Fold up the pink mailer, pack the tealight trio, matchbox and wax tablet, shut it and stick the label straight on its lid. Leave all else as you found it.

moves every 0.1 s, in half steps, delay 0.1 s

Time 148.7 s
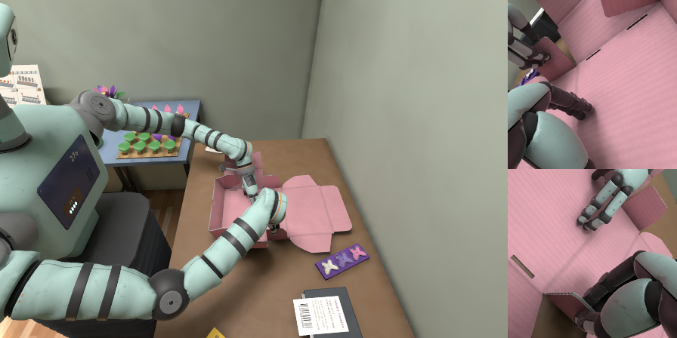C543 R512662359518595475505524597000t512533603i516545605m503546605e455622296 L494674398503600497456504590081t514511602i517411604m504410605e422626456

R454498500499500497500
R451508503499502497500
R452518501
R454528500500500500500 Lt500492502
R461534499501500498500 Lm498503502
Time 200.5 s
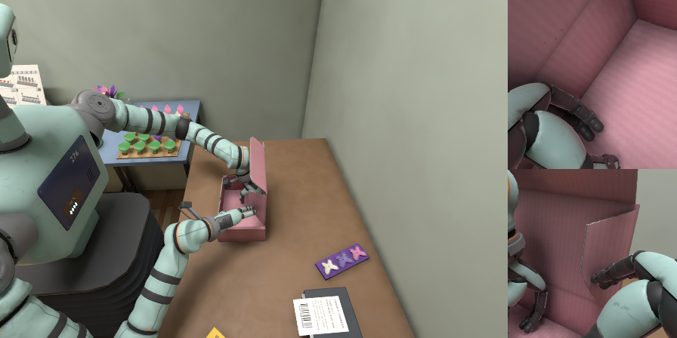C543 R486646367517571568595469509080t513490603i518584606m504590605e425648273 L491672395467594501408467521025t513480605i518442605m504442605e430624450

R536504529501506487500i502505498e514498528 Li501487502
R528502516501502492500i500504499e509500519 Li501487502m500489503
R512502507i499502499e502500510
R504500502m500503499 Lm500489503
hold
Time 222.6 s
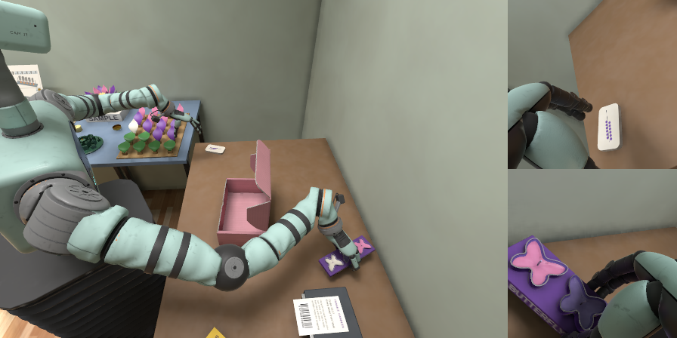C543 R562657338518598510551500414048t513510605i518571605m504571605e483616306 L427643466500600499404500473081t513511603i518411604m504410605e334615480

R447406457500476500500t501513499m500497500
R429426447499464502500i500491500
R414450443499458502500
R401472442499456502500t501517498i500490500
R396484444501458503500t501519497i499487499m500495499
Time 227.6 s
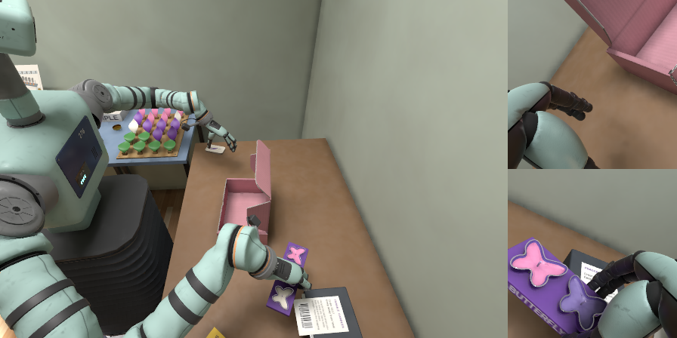C543 R517640314507598519594500466048t513510604i517571606m503571605e435618267 L466643440500600500402500521081t513511603i518411604m504410605e391615496

R515496535501492498500 B500504480
R514496534501492498500 B500504481
R511496529500492500500 B500504482
R511496529500492500500 B500504483
R512498527501494498500 B500503484
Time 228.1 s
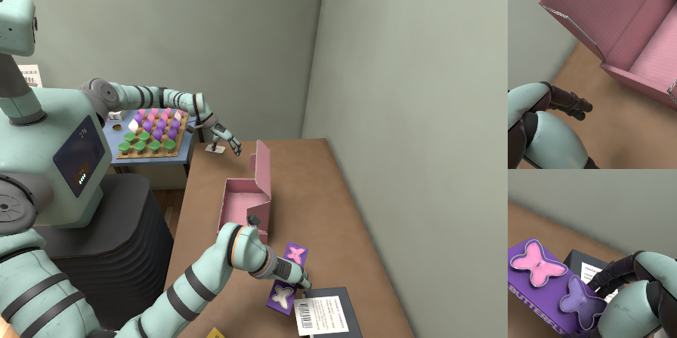C543 R517640314507598519594500467048t513510604i517571606m503571605e433618271 L471643435499600499404500528081t513511603i518411604m504410605e400615496

R510496526501494498500 B500503485
R509496524500494500500 B500503486
R508496521500496500500 B500503487
R507496518501496498500 B500503488
R505496518501496498500 B500502490
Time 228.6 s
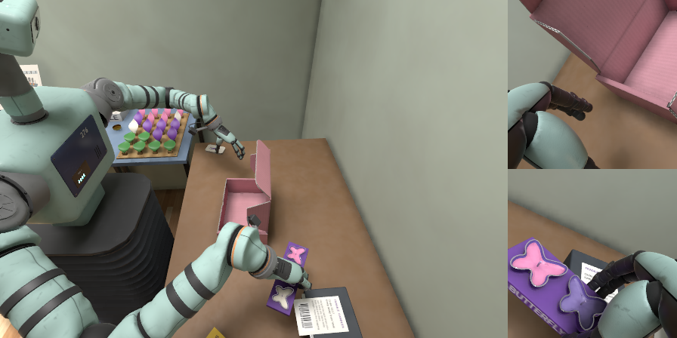C543 R517640314507598520594500466048t513510604i517571606m503571605e431618273 L474643431499600499406500533081t513511603i518411604m504410605e406615495

R504496515500496500500 B500502491
R503496512 B500502492
R504496511500498500500 B500501494
R503496508 B500501495
R500496504500498500500 B500501496
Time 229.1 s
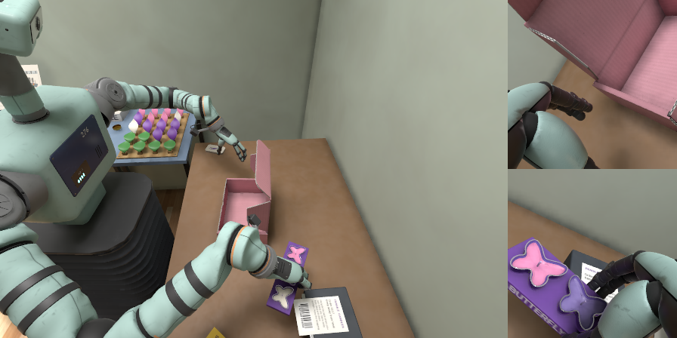C543 R517640314507598519594500466048t513510604i517571606m503571605e431617275 L475643429499600499407500536081t513511603i518411604m504410605e409615495

R498496504
B500500499
hold
hold
hold
R449500502500492500500
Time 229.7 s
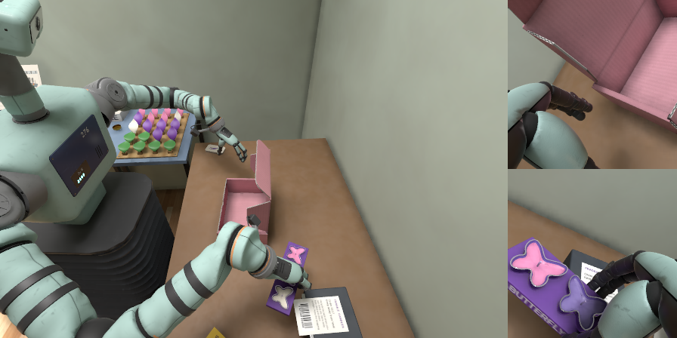C543 R517640314507598519594500466048t513510604i517571606m503571605e430617275 L475643428499600499407500537081t513511603i518411604m504410605e410615495

R400504505500482500500
R382504506500480500500
R382506510502480501500
R390510528502480501500
R401512548501480503500
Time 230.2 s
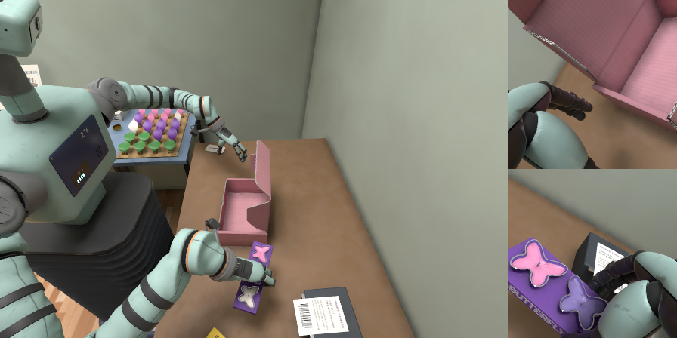C543 R491642316505598520598499481048t513510604i517571606m503571605e412622261 L475643428500600499407500537081t513511603i518411604m504410605e410615495

R413512569501480503500
R428512586499480502500
R448508600
R468502608501496503500
R487500614
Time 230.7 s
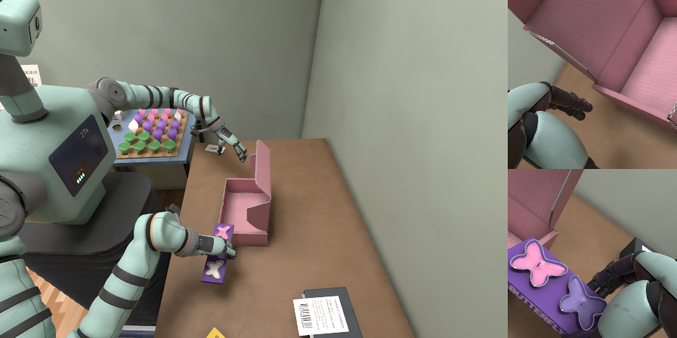C543 R471646338502598520600499495048t513510604i517571606m503571605e416629270 L475643428499600500407500537081t513511603i518411604m504410605e410616495

R500498616
R504496615
R511496611
R533500599
R558510582
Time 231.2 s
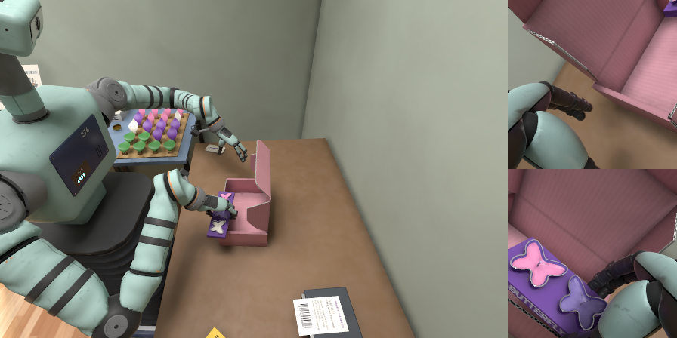C543 R473646370500598520600501496048t513510604i517571606m503571605e431632298 L476643429499600500407500537081t513511603i518411604m504410605e410615495

R571532557
R571556533
R545582513
R517596501
R502582494
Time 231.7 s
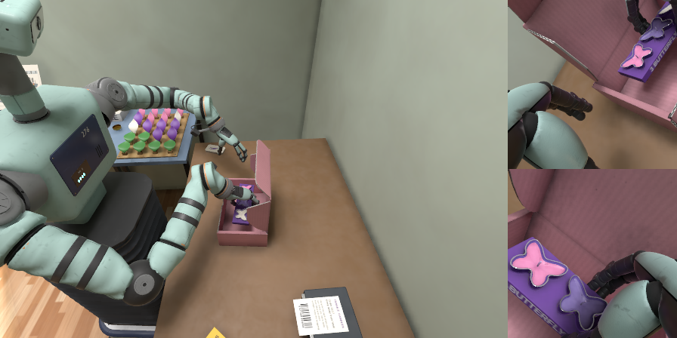C543 R489662383500598520600501496048t513510604i517571606m503571605e433632307 L476643429499600499407500537081t513511603i518411604m504410605e410616495

R498556495
R498528495e496502494
Rt500516498i500488499m501495499
hold
hold
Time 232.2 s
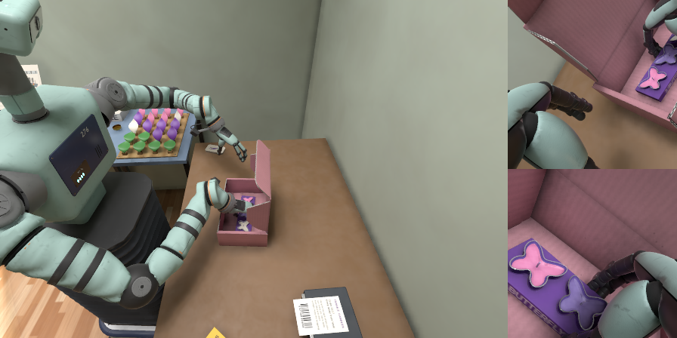C543 R489673382501598521600500496048t513510605i517571605m504571604e432633306 L475643429500600499407500537081t513511603i518411604m504410605e410615495

Rt500513499i500492500m500496500
Rt500504500i500497500m500499500
Rt501500500i500501500m500501500
Rt501499500i500502500m500502500
Rt500499500i500502500m500503500
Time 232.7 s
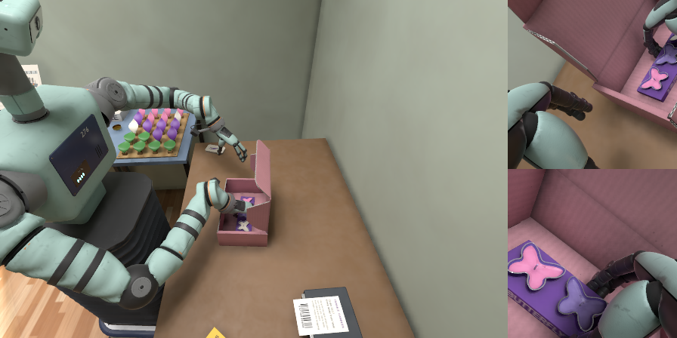C543 R489673382501598521600500496051t513508605i518572606m504571604e432634306 L475643429499600499407500537081t513511603i518411604m504410605e410615495

R498498499t500499500i500503500m500503501
Rt500494500i500506500m499507501
Rt500492500m499510501
Rt500494500m499511501
Rm499511501
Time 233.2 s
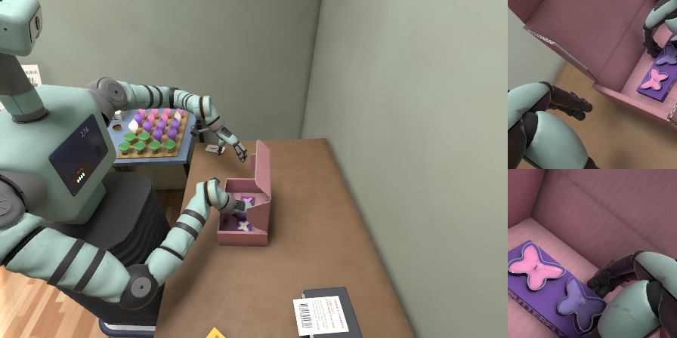C543 R489673382501598521600500496063t513501605i518578606m504577605e432634307 L475643429500600499407500537081t513511603i518411604m504410605e410615495

R499492497
R499452497
R494408498m500499500
R478394495m500494500
R462398488e514484493
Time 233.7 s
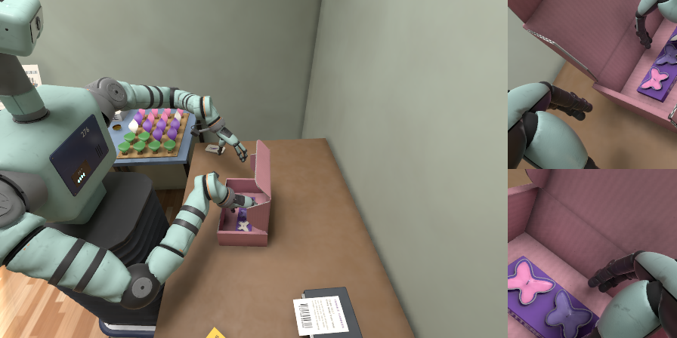C543 R488660382501598521600500496069t513500605i518579606m503584605e434631306 L476643429499600499407500537081t513511603i518411604m504410605e410615495

R437424475m500496500e498498480
R417454460498498499500
R432472431496492500500
R457484407491488500500
R476490394489484500500
